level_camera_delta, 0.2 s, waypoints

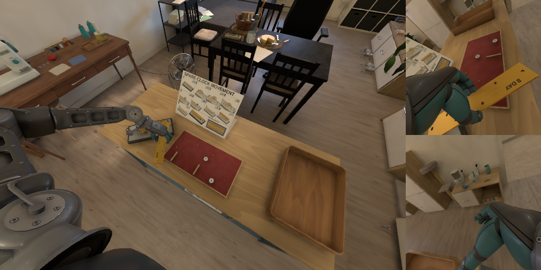R 503 493 -317, 26 57 78, 83 29 -49, 96, tips 15 -12 123, 21 106 124, 4 106 125, -13 107 122. L -232 665 369, -12 99 -4, -99 -12 0, 42, tips 15 -23 124, 24 -80 126, 6 -80 125, -10 -43 56. Base. Head 36 59. Camera 786, 0 85 52, 100 0 0

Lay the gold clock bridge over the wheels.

R500500500 L488499514501479498485t503471491i499515498m499515496r500500500 B500500500 E500500
